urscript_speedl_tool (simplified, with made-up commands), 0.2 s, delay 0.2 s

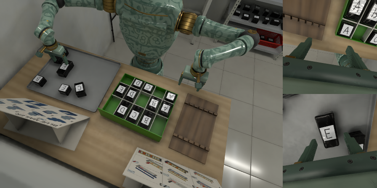R -465 779 661, -1 100 0, -96 -1 28, 70. L 281 700 450, 1 100 0, -93 1 37, 89. Base. Camera 880, 4 87 49, 100 -4 0

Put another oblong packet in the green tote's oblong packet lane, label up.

right: speedl(in_tool([-0.005, -0.012, 0.073, 0.00, 0.00, -0.05]), a=5)
right: rq_move(94)
left: speedl(in_tool([0.000, 0.000, 0.000, 0.00, 0.00, 0.00]), a=5)
left: rq_move(49)
set_base([0.000, 0.000, 0.00])
